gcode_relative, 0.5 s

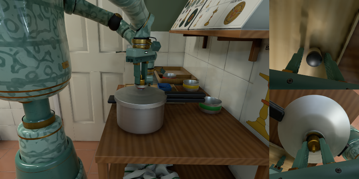R 439 -27 1027, 1 -1 -100, -70 -71 0, 26. L 486 232 865, -1 0 -100, 0 -100 0, 47. Base. Camera 415 -647 1207, 0 94 -33, 100 0 1

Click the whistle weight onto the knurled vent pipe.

T1 G91 G1 X0.5 Y-0.4 Z0.6 A0.1 B0.0 C-0.2 S44.6
T2 G91 G1 X0.1 Y0.2 Z0.4 A-0.1 B0.1 C0.0 S20.6
